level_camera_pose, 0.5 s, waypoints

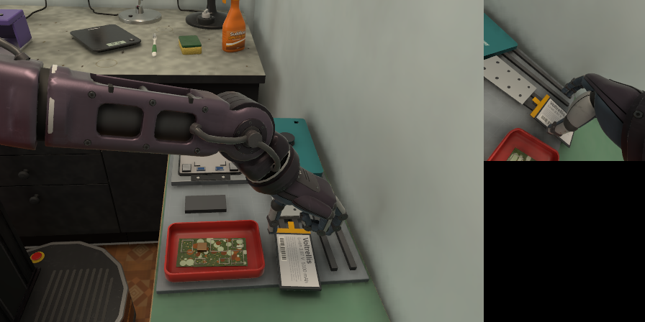R 101 374 337, 1 100 1, 100 -1 9, 65, tips 12 0 105, 20 78 105, 5 78 105, -9 34 56, -18 33 50. Base. Camera 1317, 3 61 79, 100 -5 0
R525594334501600501600499509065t500500500i500500500m500500500r500500500l500500500 B500500500

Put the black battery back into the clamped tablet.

R527594329500600500600500510066l501500500
